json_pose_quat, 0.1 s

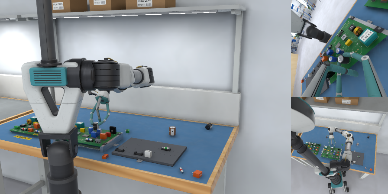R 425 -41 82, -76 11 -63, 63 -8 -77, 51, tips 0 53 154, 19 9 201, -19 9 201. Base. Camera -1045 -452 599, 97 9 -25, 8 -100 -2
{"arm": {"position": [0.425, -0.041, 0.082], "rotation": [0.324, -0.681, -0.594, 0.279], "gripper": 0.051, "thumb": [0.000, 0.053, 0.154], "index": [0.019, 0.009, 0.201], "middle": [-0.019, 0.009, 0.201]}, "base": [0.000, 0.000, 0.000]}

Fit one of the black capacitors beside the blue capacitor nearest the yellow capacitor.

{"arm": {"position": [0.424, -0.041, 0.079], "gripper": 0.036, "index": [0.010, 0.007, 0.199], "middle": [-0.010, 0.006, 0.199]}}
